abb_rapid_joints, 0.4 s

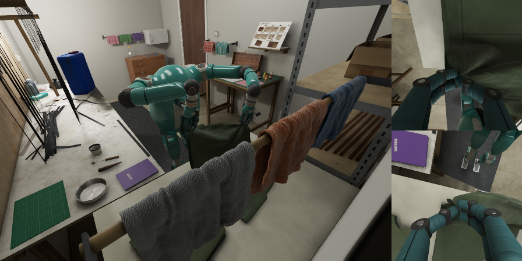R joints 95 57 -67 92 -73 102 131, 447 -174 1063, -16 0 -99, -29 96 5, 0, tips 0 -5 142, 12 8 145, -12 7 145. L joints 90 53 -76 81 -78 94 -44, 490 203 967, -20 1 -98, -1 -100 -1, 0, tips 0 5 142, 12 -7 145, -12 -8 145. Torso joints 485. Base. Camera 1110 -586 1554, -70 47 -54, 58 81 -5
T_ROB_R: MoveAbsJ [94.9,57.1,-67.4,92.5,-73.1,102.2,130.9], vmax, fine, tool0;
T_ROB_R: g_MoveTo 0.0;
T_ROB_R: Set_thumb [0.0,-5.4,142.3];
T_ROB_R: Set_index [11.5,7.9,145.0];
T_ROB_R: Set_middle [-11.5,7.2,144.6];
T_ROB_L: MoveAbsJ [89.8,53.1,-76.5,80.6,-77.8,94.2,-44.3], vmax, fine, tool0;
T_ROB_L: g_MoveTo 0.0;
T_ROB_L: Set_thumb [0.0,5.0,142.1];
T_ROB_L: Set_index [11.5,-6.6,144.9];
T_ROB_L: Set_middle [-11.5,-8.4,145.0];
Set_torso [485.3];
Set_base [0.0,0.0,0.0];

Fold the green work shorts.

T_ROB_R: MoveAbsJ [98.9,50.8,-68.1,75.7,-77.9,104.5,117.2], vmax, fine, tool0;
T_ROB_R: Set_thumb [0.0,10.4,133.2];
T_ROB_R: Set_index [11.5,-6.7,138.0];
T_ROB_R: Set_middle [-11.5,-6.8,137.8];
T_ROB_L: MoveAbsJ [92.0,48.2,-76.5,68.3,-78.5,96.3,-50.5], vmax, fine, tool0;
T_ROB_L: Set_thumb [0.0,-11.2,132.9];
T_ROB_L: Set_index [11.5,6.8,138.5];
T_ROB_L: Set_middle [-11.5,6.1,138.5];
Set_base [0.1,0.2,0.0];
